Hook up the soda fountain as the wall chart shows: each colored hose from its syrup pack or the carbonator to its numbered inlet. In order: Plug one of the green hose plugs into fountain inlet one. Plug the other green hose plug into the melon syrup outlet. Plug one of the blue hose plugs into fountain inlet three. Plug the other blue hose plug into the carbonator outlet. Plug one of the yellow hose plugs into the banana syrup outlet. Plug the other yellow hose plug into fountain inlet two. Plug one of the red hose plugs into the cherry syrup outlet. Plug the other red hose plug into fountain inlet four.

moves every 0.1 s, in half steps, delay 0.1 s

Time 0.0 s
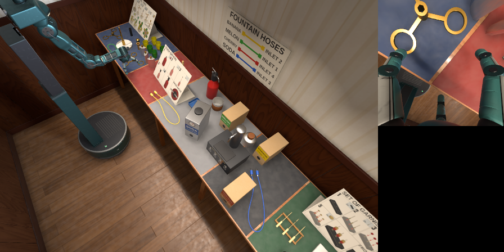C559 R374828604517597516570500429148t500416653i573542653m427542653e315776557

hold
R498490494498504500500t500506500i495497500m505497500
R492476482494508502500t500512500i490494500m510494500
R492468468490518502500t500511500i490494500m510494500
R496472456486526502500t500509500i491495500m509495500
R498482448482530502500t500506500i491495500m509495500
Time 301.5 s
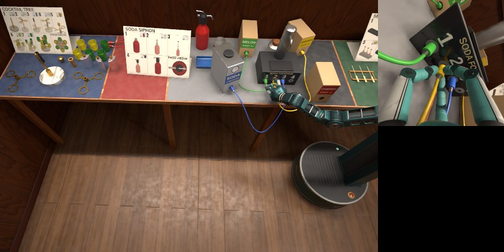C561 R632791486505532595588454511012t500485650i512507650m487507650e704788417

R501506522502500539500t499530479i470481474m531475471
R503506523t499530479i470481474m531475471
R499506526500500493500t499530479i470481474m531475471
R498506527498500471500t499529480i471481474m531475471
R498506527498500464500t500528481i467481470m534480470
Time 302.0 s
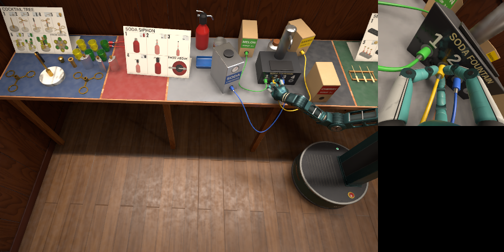C561 R632791488498531595596473511012t500485650i512507649m487507650e708793418

R498506524497500470500
R500504520
R499504518
hold
R501504517
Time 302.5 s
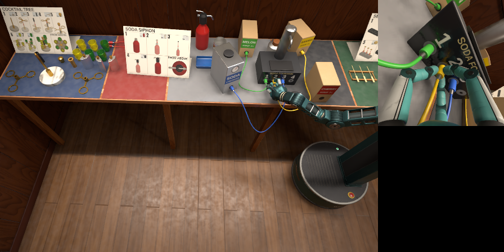C561 R632791488504532595589456511012t500485650i512507649m487507649e704789418

hold
hold
R501504514500500513500
R503504513501502527500
R503506518502502536500
R503506523503500533500
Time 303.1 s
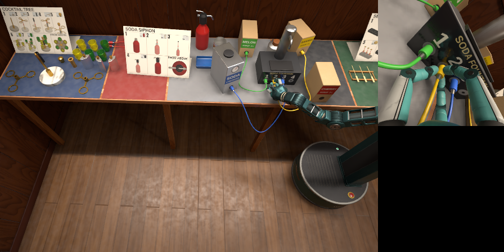C561 R632791488501532595593464511012t500485650i512507649m487507649e706791418

R502506526499500508500
R501506527497500480500
R499506528499502466500
R498506527499502466500
R499506518497500477500
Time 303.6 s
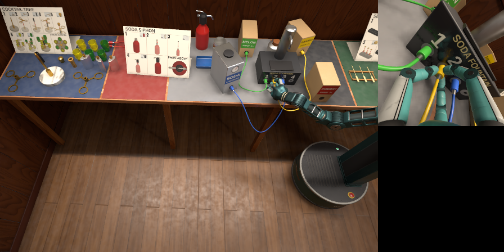C561 R632791489501532595593464511012t500485650i512507649m487507649e706791418

R498504514
hold
hold
R499502506499502496500t500526484i470482474m532481474
R498500497500502493500t500513493i483490489m519489489
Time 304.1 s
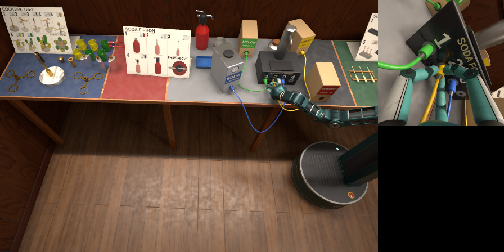C561 R632791489504532595589455511012t500485650i512507649m487508649e704788419

R498498491t500498501i501501500m500500501
R499492486499498498500t500492503i509505503m493504503
R497484477490498500500t500492502i510506503m492505502
R498476471483498501500t500493501m493504501
R499472473480498500500t500498500i503502501m497502500
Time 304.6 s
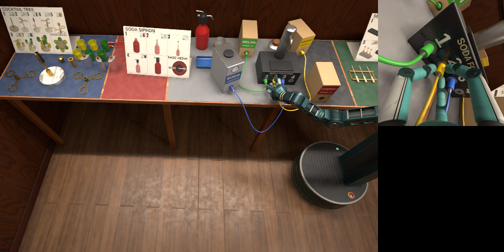C561 R632790486505535594587453512026t500478652i518510652m482511652e703787418

R502478476480498500500m500500499
R500484487487498500500i499499500m501499500
R502494496494500499500t500501500
hold
hold
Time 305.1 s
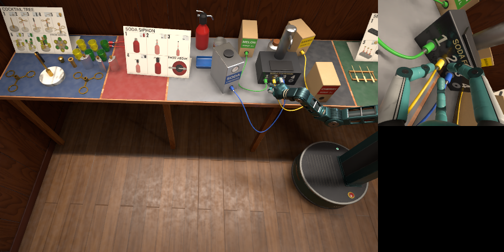C561 R632785481504547588587455520031t500476652i521512653m479512652e700784418

hold
R504480492500502500500t500505500i495497500m505497500
R508458481499506498500t500511500i490494500m510494500
R519446468498516497500t500505499i496497498m504497498
R531450461496524495500t500514493i482489489m518489489
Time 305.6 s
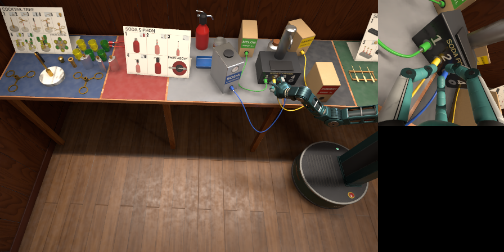C561 R633780478507547588587455518017t500484653i515508653m485508653e699782418

R537458459497528492500t500503500i497498500m503498500
R539468462498530491500i501501503m499501503
R533480470498526491500t500498503i503502504m497502504
R524488479501520494500t500509496i488493493m512493493
R513494487502512496500t500501500i499500500m501500500
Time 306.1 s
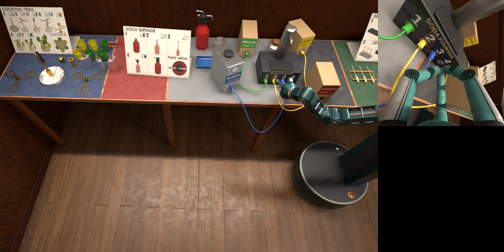C561 R643771469530548583586450498007t500488652i510506652m490506652e693775413

Rt500506497i492495495m508495495
Rt500497502i503502502m497502502
hold
hold
R500494500
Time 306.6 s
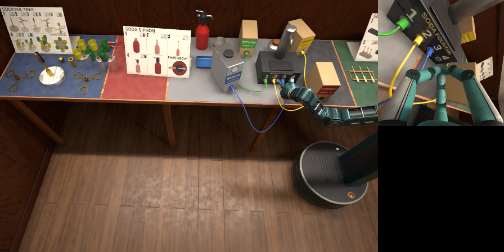C561 R644771468533547582586448495005t500489652i509505652m491505652e692774411

R500484500e500484500
R500472500e501470502
R500462500e501460502
R500454500e498456501
R500448500e496452501
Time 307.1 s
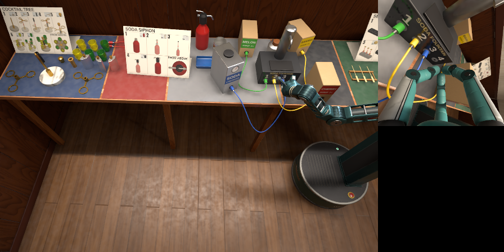C561 R644764468533547582586448495006t500488653i510506652m490506652e692769411

R500452500e498456501
R500458500e500458500
R500460500e500458500
R500458500e500458500
R502460499e500460500
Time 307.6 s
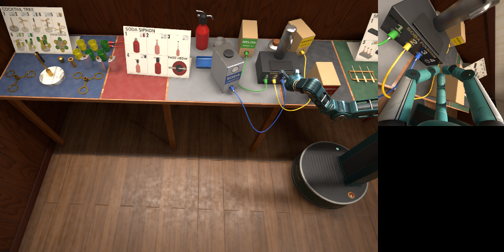C561 R644752468533547582586449495006t500488653i510506652m490506652e692757412

R502458499e500458500
R500456500e500456500
R500454500e500456500
R501456502e500458500
R500462500e501460502
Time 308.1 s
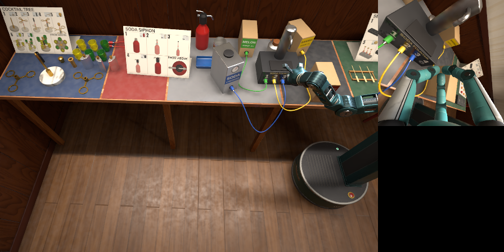C561 R644740468533547582586448495006t500488653i510506652m490506652e692745412

R500460500e500458500
R500458500e500456500
R500454500e500456500
R500458500e500458500
R500458500e500458500
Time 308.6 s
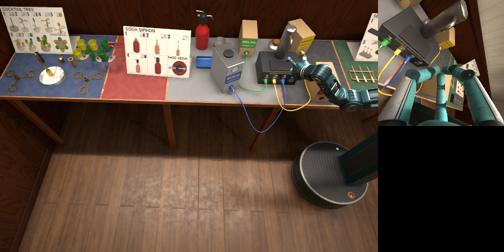C561 R644729468533547582586449495006t500488653i510506652m490506652e692734412

R500464500e503460500
R500472500e504468499
R500484500e503480500
hold
hold
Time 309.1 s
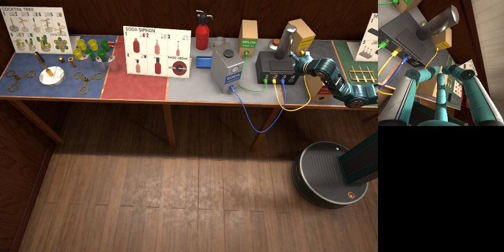C561 R644722468533547582586448495006t500488653i510506652m490506652e692725411

hold
R500498500
hold
B502500501
B507500503
B515500507
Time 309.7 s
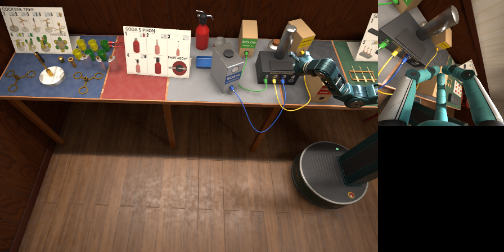C561 R644722468533547582586449495006t500488653i510506652m490506652e692725411

B524500511
B533500515
B541501518
B549501522
B555501523
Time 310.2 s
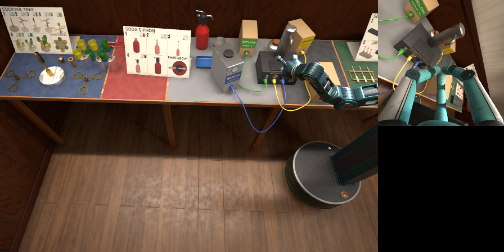C561 R624722461529547583586449499006t500488653i510506652m490506652e678725408

R498500497 B560501525
B564502528
B569502530
B572502530
B572502530
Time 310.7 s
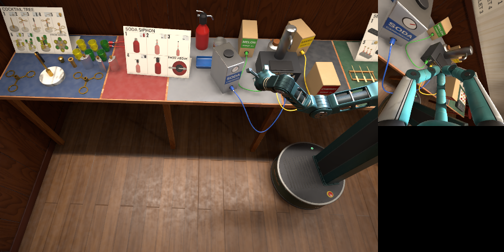C561 R586722444521547586585449508006t500488653i510506652m490506652e645725397

B573502531
B572502530
B570502530
B566502529
B562502526
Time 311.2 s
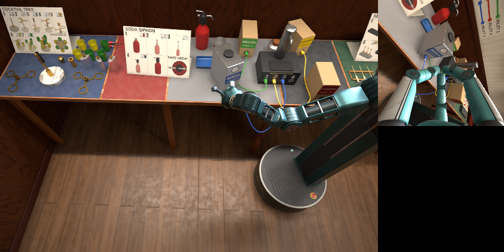C561 R544722420511547588584448517006t500488653i510506652m490506652e608725380

B557502523
B552501521
B545501518
R502498503 B537501515
B528501512
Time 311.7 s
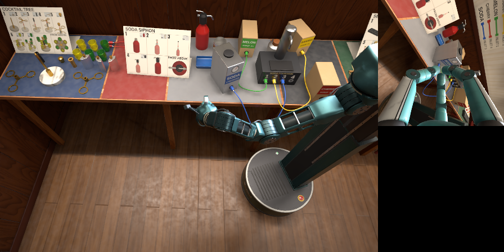C561 R515722400504547588582448524006t500488653i510506652m490506652e581725365

B520501508
B511500504
B506500500
B511500495
B524500488
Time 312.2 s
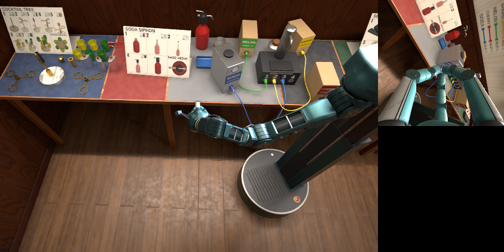C561 R507722395502547588582448525006t500488653i510506652m490506652e573725360

B538500481
B549499475
R486508498 B557499471
B563498468
B564498468
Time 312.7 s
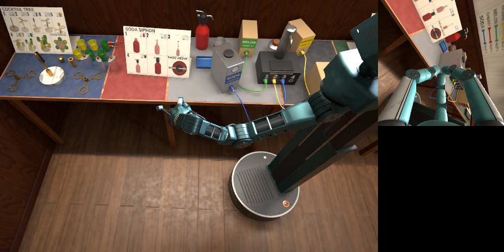C561 R486722400509547588583448519006t500488653i510506652m490506652e552725360

B562498469
B557499473
B550499476
B540499480
B526500486
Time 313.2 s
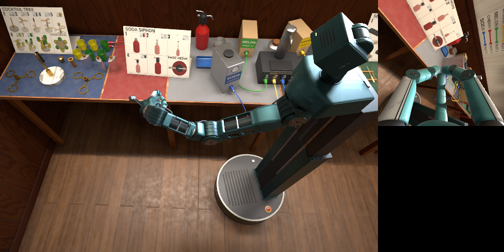C561 R460722411518547587585448510006t500488653i510506652m490506652e520725364

R508496501 B512500495
hold
hold
hold
hold
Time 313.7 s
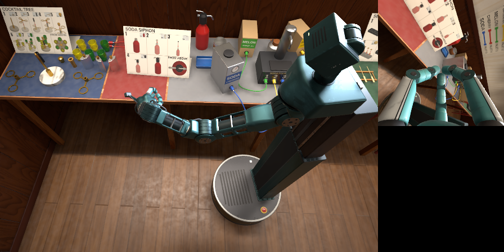C561 R457722413519547586585449509006t500488653i510506652m490506652e513725365

hold
hold
hold
hold
hold
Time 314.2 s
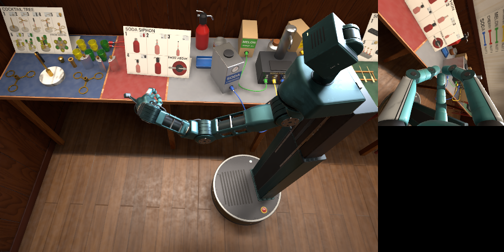C561 R456722413519547586585448509006t500488653i510506652m490506652e513725365

hold
R515516516505504496500
R534530535511508492500
R550544552517514489500
R559550561519516488500
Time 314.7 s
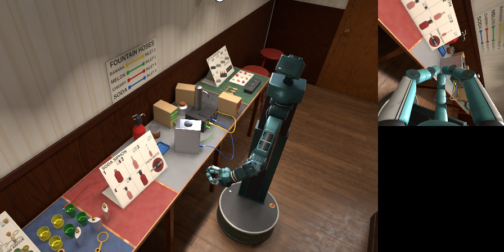C540 R538778492435541564538445574006t500488653i510506652m490506652e609781515

R473556588518518508500
R472558590517518507500
R472558590513516506500
R473558588511514505500
R473556587509514504500
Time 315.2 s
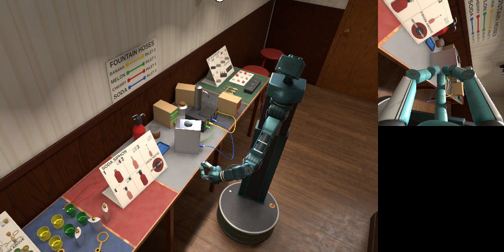C540 R531792516444527578552438559006t500488653i510506652m490506652e608794527

R473558588506514502500
R471558588504512502500
R471558588500512500500
R471558588499512497500
R471556588497512497500
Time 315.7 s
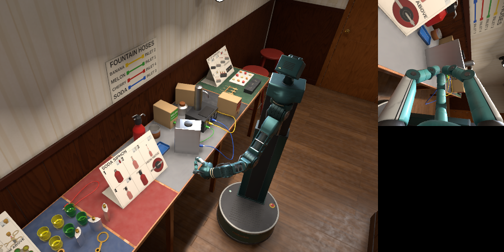C540 R524807540454523586560437550006t500488653i510506652m490506652e607803541

R471556588493512495500
R471556588492514494500
R469556587488514493500
R467556586486514492500
R469556587485514489500
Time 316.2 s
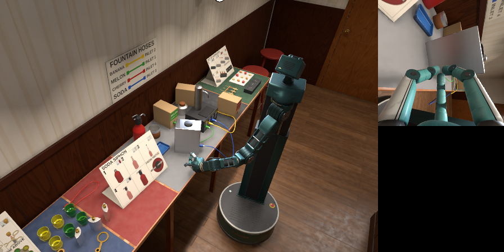C540 R516823563466532589562437546006t500488653i510506652m490506652e603806552

R469556587483512488500
R471556588481510489500
R474556585481508489500
R485548570486504492500
R493536551493500497500
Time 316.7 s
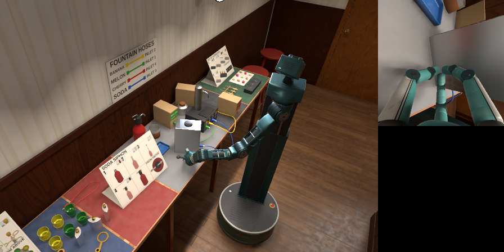C540 R509838586480548585561438549006t500488653i510506652m490506652e596804563

R500520526
R500508509
hold
R500500500
hold
hold
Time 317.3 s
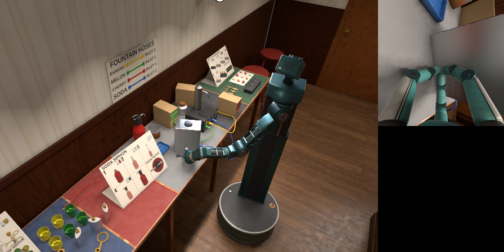C540 R509842591479550584561439551006t500488653i510506652m490506652e596805566

R502508512498500499500
R502516525
R504514530
R503504528
R502500525
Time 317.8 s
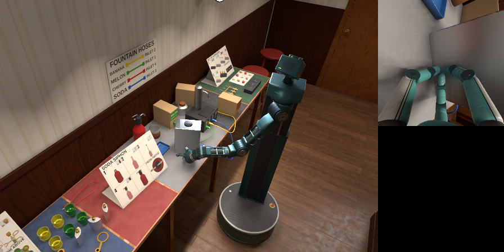C540 R509844595480550584560439551006t500488653i510506652m490506652e597806568

R503502528
R505502535
R504502545i502501502m500500501
R507502555i503502503
R507502564
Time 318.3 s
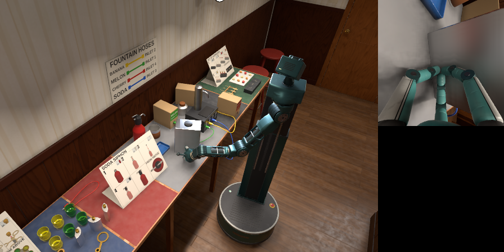C540 R509844596478551583560440553005t500488653i508505651m490506651e598807570

R506504572i505503504m498501503
R500500509498500499500i508505505m496503504 B500500500
Ri511506506m494504505
Ri508505504m496502503
Ri504502502m499501500
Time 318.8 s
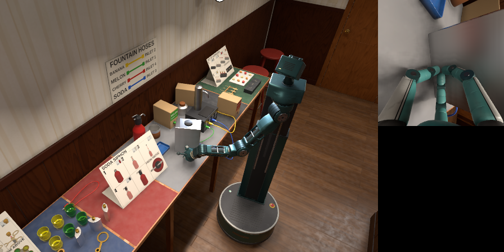C540 R509844598477552582560440554006t500488653i509505652m490506653e598807570

R502502510
hold
R503500508502502501500
R506502501507508505500m500500501
R509504495512516507500
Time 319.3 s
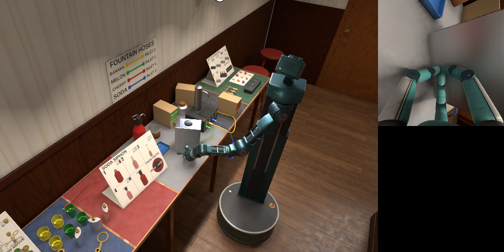C540 R509844598477551583560440553006t500488653i509505652m490506652e598807570

R517504492518522510500i505503502m501500500
R520502494523524512500
R524504495524524515500
R522502499524522515500i501501501
R520502504520518513500
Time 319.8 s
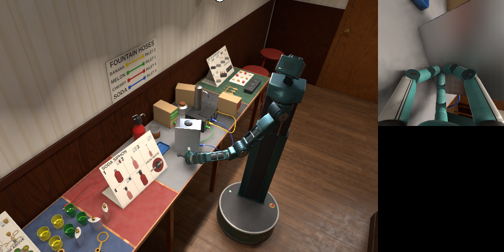C540 R514845596489535593573440531008t500488653i512507653m490506653e596805565

R516502509517514512500i500500501
R512502518510508507500i500500501
R509502526
R510504533i502501501
R510506542i503502502
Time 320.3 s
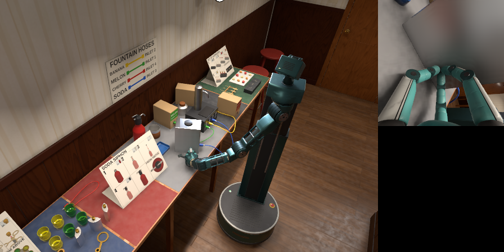C540 R516844597496522597581443516005t500488653i509505652m490506653e594803563

R511506550501504498500
R512506558i504502503
R510504563
R509504565i507504506m496502504
R508504562i509505506m495503504
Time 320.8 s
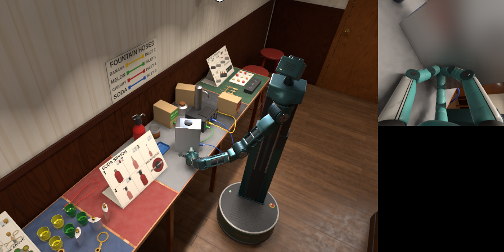C540 R517844599496522597581444516001t500488653i506503649m494504649e595804564

R508504558499504497500t500503499i503502503m498501502
Rt500507497i497498499m504498499
Rt500511495i493496496m508495496
R504504545t500511495i491495495m510494495
Rt500511494i490494493m511494493
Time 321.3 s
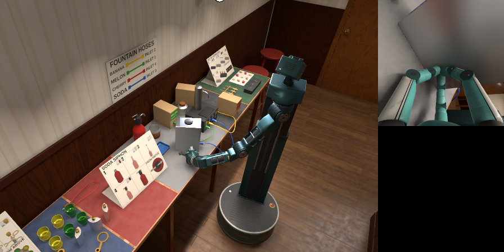C540 R517844602496523597581443516000t500491651i505503649m494504649e596805566

R506502537t500511494i489494493m512493493
R505502535501502498500
Rt500512493i487492491m514492491
Rt500514493i485492490m515491490
hold
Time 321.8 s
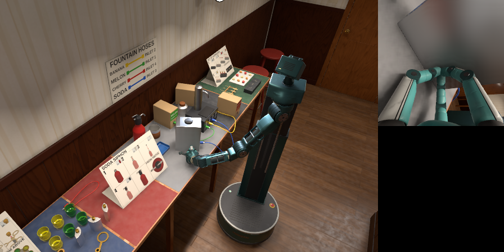C540 R517845604496522597581443516000t500492650i505503649m494504649e596805566

Ri485491490m516491490
R505500524m515491490
R504490511502502494500t500512493i486492491m515492491
R504474491503500488500t500512494i487492492m513492492
R501448463507490475500t500511494i488493492m512493492
R498432434509480460500t500510495i489494493m511494493
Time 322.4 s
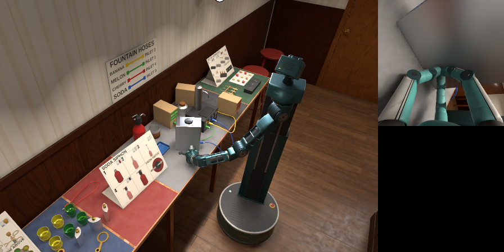C540 R518843604497521598578440515000t500493651i505503649m494503649e596805566

R492430422511468450500t500504497i494497496m506496496
R484438426510460446500t500493500i505503501m495503501
R477450431509450445500t500485501i514508503m487508503
R470458433507444449500t500485502i514508503m486508503
R467464429507438453500i511506502
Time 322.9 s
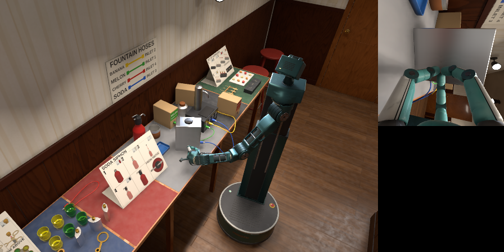C540 R514826585475519595539412528009t500485651i510506650m489506650e597804560

R464470421508432456500
R466476413509426458500t500499500
R468480408508424462500
R474480404507422468500
R480480400509422474500
